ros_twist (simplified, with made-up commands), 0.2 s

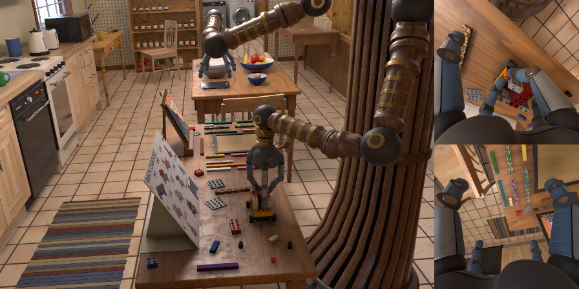R 259 -852 1074, 0 0 -100, 98 18 0, 195, tips 0 -110 179, 109 0 179, 0 109 179, -109 0 179. L 466 18 834, 0 0 -100, -86 51 0, 11, tips 0 15 178, 116 0 177, 0 -16 179, -116 0 177. Base. Camera 1150 1199 1598, -36 -85 -39, -91 41 -4

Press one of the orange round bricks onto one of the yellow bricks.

right_twist: {linear: {x: 0.000, y: 0.000, z: 0.000}, angular: {x: 0.00, y: 0.00, z: 0.00}}
right_gripper: {position: 0.195}
right_thumb: {thumb_x: 0.000, thumb_y: 0.000, thumb_z: 0.000}
right_index: {index_x: 0.000, index_y: 0.000, index_z: 0.000}
right_middle: {middle_x: 0.000, middle_y: 0.000, middle_z: 0.000}
right_ring: {ring_x: 0.000, ring_y: 0.000, ring_z: 0.000}
left_twist: {linear: {x: 0.000, y: 0.000, z: 0.000}, angular: {x: 0.00, y: 0.00, z: 0.00}}
left_gripper: {position: 0.012}
left_thumb: {thumb_x: 0.000, thumb_y: 0.017, thumb_z: 0.010}
left_index: {index_x: 0.000, index_y: 0.000, index_z: 0.000}
left_middle: {middle_x: 0.000, middle_y: -0.025, middle_z: 0.010}
left_ring: {ring_x: 0.000, ring_y: 0.000, ring_z: 0.000}
cmd_vel: {linear: {x: 0.000, y: 0.000}, angular: {z: 0.00}}
